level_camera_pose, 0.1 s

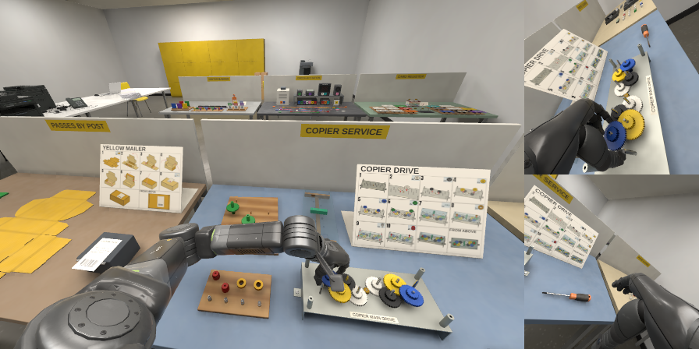R 568 386 -32, 24 91 34, 52 -42 74, 96, tips 15 -12 123, 21 106 124, 4 106 125, -13 107 122, -28 104 102. L 173 525 307, 0 100 0, -93 0 -38, 33, tips 15 -13 124, 15 -80 125, 6 -43 71, -10 -41 61, -22 -40 56. Base. Head 38 30. Camera 608, -1 52 85, 100 2 0
R642597242524591534552458574096t500500500i500500500m500500500r500500500l500500500 L543631327500600500407500462033t500500500i500500500m500500500r500500500l500500500 B500500500 E500500

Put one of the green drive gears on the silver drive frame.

L543631327500600500407500462034m500499503r501502504l500500502
